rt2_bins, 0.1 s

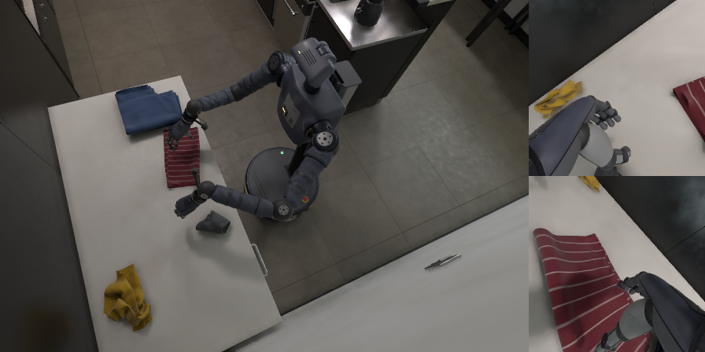R 600 -170 831, 1 0 -100, 94 33 1, 96, tips 15 -11 123, 21 103 125, 4 105 125, -12 106 121, -28 104 102. L 677 185 884, -8 -11 -99, -100 -1 8, 44, tips 15 -17 124, 21 -77 125, 4 -76 125, -13 -77 122, -28 -79 109. Base. Camera 682 687 2252, -26 -34 -90, -91 39 11

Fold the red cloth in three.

0 129 130 128 128 128 143 0 128 128 128 128 128 128 128 128 128 128 128 128 128 128 128 128 128 128 128 128 128 137 128 128 128 128 128 128 128 128 128 128 128 128 128 128 128 128 128 128
